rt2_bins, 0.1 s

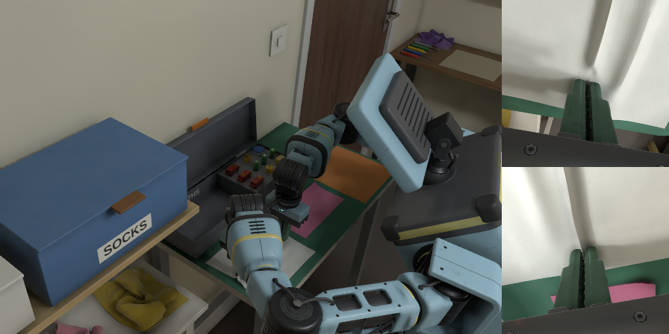R 483 64 13, 0 0 -100, 97 -23 0, 2. L 529 237 13, 0 0 -100, -97 24 0, 3. Base. Camera 215 1043 966, 29 -76 -59, -92 -40 6

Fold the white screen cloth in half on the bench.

0 128 128 128 127 128 128 240 128 128 128 128 128 128 241 128 128 128
